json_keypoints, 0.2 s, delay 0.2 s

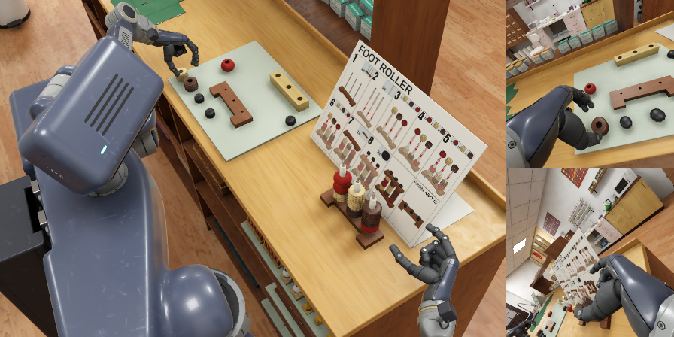R 521 -118 1022, -10 100 0, 100 10 0, 50, tips 15 3 124, 15 91 125, 6 44 75, -10 40 66, -21 39 60. L 309 707 942, 7 -26 -96, -96 -28 0, 47, tips 15 -16 124, 24 -78 126, 6 -78 125, -10 -40 66, -22 -39 59. Base. Camera 90 -535 1972, 18 60 -78, 91 -40 -10
{"right": {"points": [532.5, -237.2, 1022.5, 486.2, -121.2, 1022.2, 555.6, -114.4, 1022.0], "thumb": [15.3, 2.6, 124.3], "index": [15.5, 90.9, 125.2], "middle": [6.1, 43.5, 74.7], "ring": [-9.7, 40.1, 66.4], "little": [-21.3, 39.0, 60.1]}, "left": {"points": [300.0, 737.2, 1058.1, 276.7, 697.4, 942.5, 340.7, 715.8, 942.4], "thumb": [15.2, -16.2, 124.3], "index": [23.6, -77.7, 125.6], "middle": [6.4, -77.9, 125.5], "ring": [-9.8, -40.0, 66.0], "little": [-21.6, -38.8, 59.4]}, "base": [0.0, 0.0, 0.000]}

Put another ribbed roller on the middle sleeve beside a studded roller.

{"right": {"points": [532.5, -237.5, 1022.4, 486.1, -121.5, 1022.2, 555.5, -114.7, 1022.1], "middle": [6.1, 43.2, 74.7], "ring": [-9.7, 40.1, 66.6], "little": [-20.6, 39.2, 59.3]}, "left": {"points": [300.6, 737.0, 1051.6, 277.3, 697.7, 935.8, 341.1, 716.7, 935.6], "thumb": [15.2, -16.0, 124.3], "index": [23.6, -77.9, 125.6], "middle": [6.4, -78.0, 125.4], "ring": [-9.8, -40.0, 66.2], "little": [-21.0, -39.6, 58.6]}}
